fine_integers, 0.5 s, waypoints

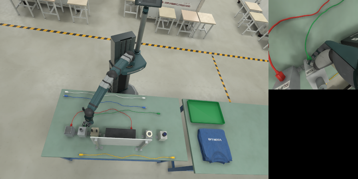R 451 -643 882, 3 -75 -66, 20 65 -73, 1, tips 20 36 123, 17 59 126, 7 45 63. Base. Camera 919 -593 2248, -39 35 -85, 48 87 14
45068,-64331,88155,2642,27516,-12479,79,2034,3604,12308,1678,5871,12578,683,4495,6296,0,0,0

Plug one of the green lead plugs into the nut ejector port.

45081,-64213,88320,2635,27507,-12486,1787,1771,2333,12339,1609,7090,12528,683,4496,6597,8,0,3
